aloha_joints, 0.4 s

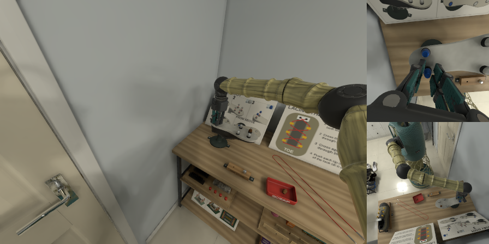R joints 108 7 63 65 -63 -77 -91, 901 81 177, 1 -1 -100, -63 -77 0, 22. Torso joints 605. Camera 134 29 672, 78 28 -56, 34 -94 0
[1.893, 0.125, 1.092, 1.127, -1.098, -1.345, -1.587, 0.20, 0.605]

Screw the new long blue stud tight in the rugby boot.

[1.886, 0.126, 1.104, 1.124, -1.106, -1.357, -1.794, 0.00, 0.605]
